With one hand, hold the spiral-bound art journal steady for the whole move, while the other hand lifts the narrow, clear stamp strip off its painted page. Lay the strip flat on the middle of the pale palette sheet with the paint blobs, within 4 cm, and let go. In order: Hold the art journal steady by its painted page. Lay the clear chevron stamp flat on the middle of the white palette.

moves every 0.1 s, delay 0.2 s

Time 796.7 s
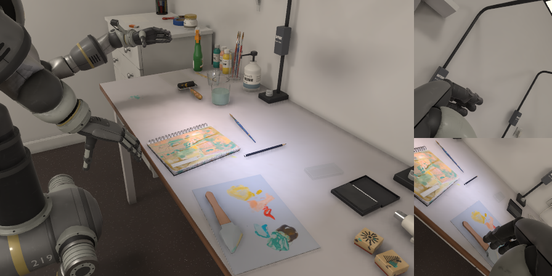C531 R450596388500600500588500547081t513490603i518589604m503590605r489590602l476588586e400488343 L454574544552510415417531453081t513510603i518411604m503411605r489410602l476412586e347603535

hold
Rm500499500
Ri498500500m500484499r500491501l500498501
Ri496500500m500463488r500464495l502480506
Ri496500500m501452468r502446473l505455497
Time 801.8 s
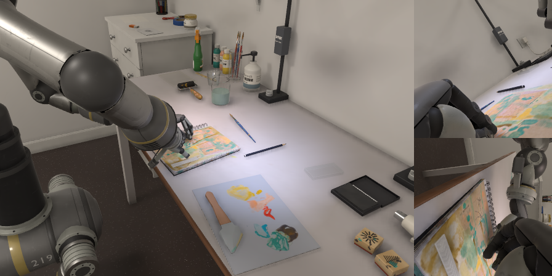C531 R482638458555577532449500586015t514520590i514559592m505537563r491533555l482533550e454548372 L484644491562576481422562493000t511462603i517457606m504459605r489459602l477460592e363608506

Lt502495498
R502504501 L500506501r500501500
R505510502501501500500
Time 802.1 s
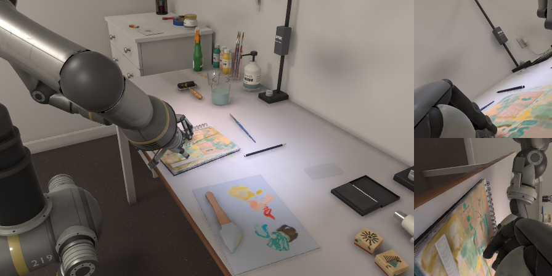C531 R482638458555577532449500586015t514520590i514559592m505537563r491533555l482533550e454548372 L484644491562576481422562493000t511463604i518458605m503459606r489460602l477460592e363608506

R506515502
R504515501
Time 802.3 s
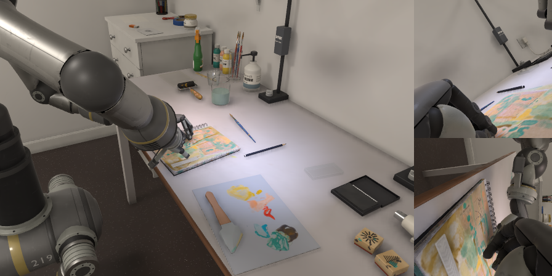C531 R482639458555577532449500586015t514520590i514559592m505537563r491533555l482533550e454550373 L484644491562576481422562493000t511463604i517458605m503459606r489460602l477460592e363608506

R502513501
R501511501i500499500 L499506501499500501500
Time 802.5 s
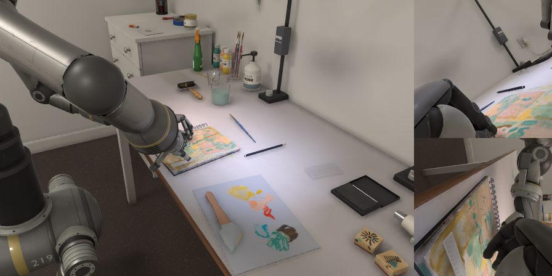C531 R483642459556576533450500587015t514520590i514559592m505537563r491533555l482533550e454552375 L484644491562576481422562493000t511463604i517459605m503460605r489460602l477460592e363608506

R501509500t500504500i500496500
R501506500t500505500i500495500
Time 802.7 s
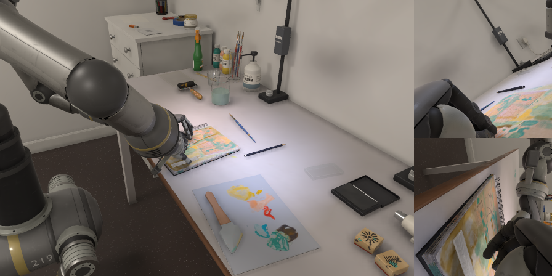C531 R483644459556576533450500587015t514520590i514559592m505537563r491533555l482533550e454553376 L484644491562576481422562493000t511463604i517459605m503460605r489460602l477460592e363608506

Ri500495500
Ri501495500
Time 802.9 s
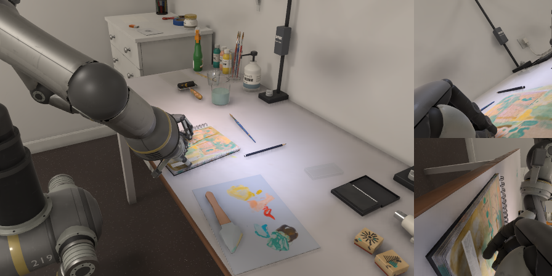C531 R483647459556576533450500587012t514522590i514557592m505537563r491533555l482533550e454554376 L484644491562576481422562492000t511464604i517459605m503460606r489460602l477460592e363608506

R501501500i501495500
Rt501501500i501495500
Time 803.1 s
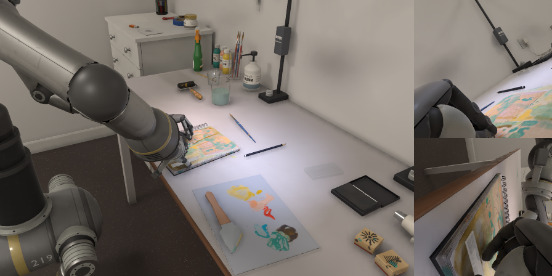C531 R483647459556576533450500586008t514525590i515554592m505537563r491533555l482533550e454555376 L484644491562576481422562492000t511464604i517459605m503459606r489460602l477460592e363608506

Rt500502500i500495500
Rt500503500i500495500 L499507501
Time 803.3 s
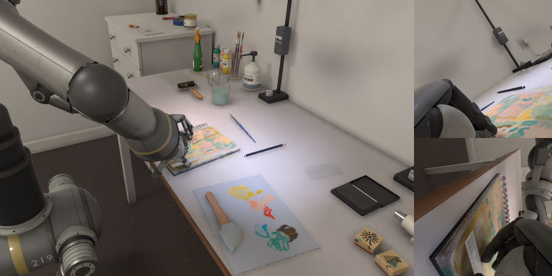C531 R483647459556576533450499586006t514525590i515552592m505537563r491533555l482533550e454555377 L484644491562576481422562492000t511464604i517459605m503459606r489460602l477460592e363608506

Rt500499500i500499500
Rt501502498i501497498m500500499
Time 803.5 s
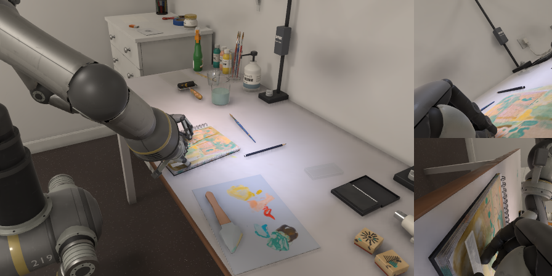C531 R483647459556576533450499587005t514526591i515550592m505537563r491533555l482533550e454554376 L484644491562576481422562492000t511464604i517459605m503459606r489460602l477460592e363608506

Rt501504497i501495496m500500497r500500498l501500498
Ri501495497
R501499500t501505498m500500497r500500497
R501496500i501494498m500500497l501500498
